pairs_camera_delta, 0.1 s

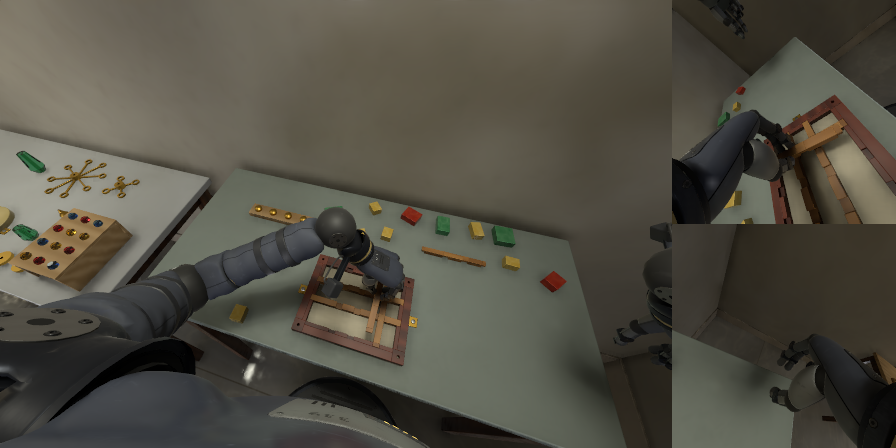R 511 206 433, 0 61 79, 90 35 -27, 35, tips 15 22 124, 24 71 125, 6 72 126, -10 40 66, -21 39 60. L 99 155 590, 1 60 80, -97 -19 15, 9, tips 14 -33 124, 24 -56 126, 6 -58 125, -10 -40 63, -19 -35 59. Base. Camera 634, 0 -60 -80

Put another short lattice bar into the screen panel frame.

R: position x=+0 y=+0 z=+0 grip=-1 thumb thumb_x=+0 thumb_y=+0 thumb_z=+0 middle middle_x=+0 middle_y=+0 middle_z=+0 ring ring_x=+0 ring_y=+0 ring_z=+0 little little_x=+0 little_y=+0 little_z=+0 | L: position x=-33 y=+8 z=+8 rotation rx=-0.3 ry=+0.7 rz=+1.8 grip=-9 thumb thumb_x=+3 thumb_y=-21 thumb_z=-8 index index_x=-3 index_y=+13 index_z=-5 middle middle_x=+0 middle_y=+8 middle_z=-4 ring ring_x=+0 ring_y=+0 ring_z=+0 little little_x=+1 little_y=+0 little_z=+0 | base forward=+0 left=+0 turn_left=+0.0
